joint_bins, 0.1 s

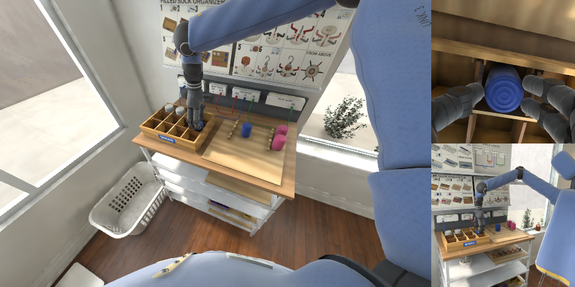R joints 118 11 -114 101 -66 24 15, 714 87 88, -2 1 -100, -97 26 2, 45, tips 0 -35 177, 15 32 178, -15 33 178. Torso joints 571. Camera 137 -2 546, 68 0 -73, 0 -100 0

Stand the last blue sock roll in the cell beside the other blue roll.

128 128 128 128 128 128 128 83 128 128 128 128 128 128 128 128 128 128
